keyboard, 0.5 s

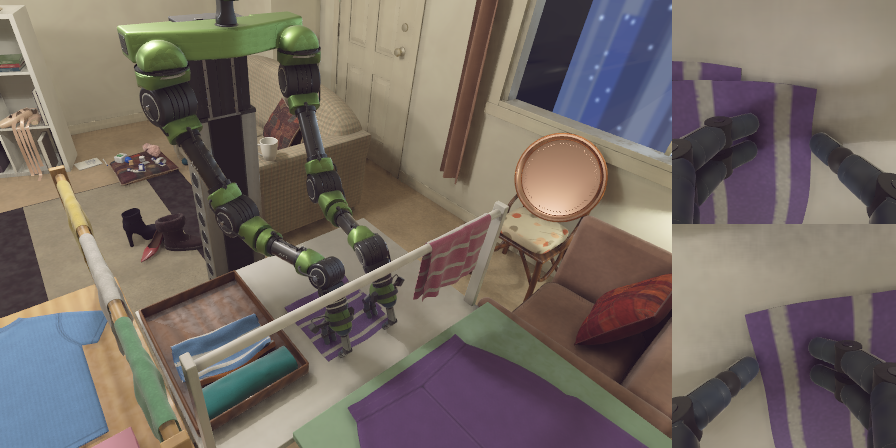R 46 986 757, -2 100 1, -54 -2 84, 38, tips 0 -28 146, 12 27 147, -12 27 147. L 176 987 860, -1 100 2, 61 2 -79, 39, tips 0 28 145, 12 -27 146, -12 -28 147. Base. Camera 1004, 3 59 80, 100 -5 0

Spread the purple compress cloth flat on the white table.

R> f1 x9 thumb 0 6 0 index 0 -4 -1 middle 0 -4 0 L> x8 thumb 0 -3 0 index 0 4 0 middle 0 5 0
